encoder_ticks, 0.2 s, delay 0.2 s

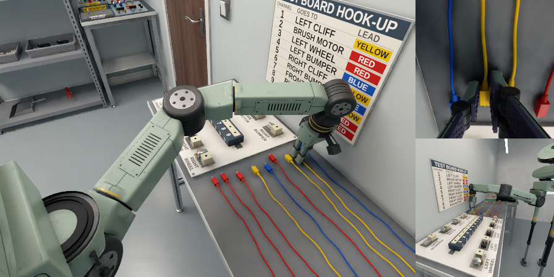R joints -25 106 96 69 85 96 63, 856 -50 23, 6 22 -97, -97 26 0, 12. Torso joints 585. Base. Camera 292 -301 593, 46 59 -66, 77 -64 -4
1759,3255,3139,2835,3013,3145,2762,12,585,0,0,2048

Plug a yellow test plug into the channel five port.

1766,3273,3126,2807,2992,3172,2746,0,585,0,0,2048
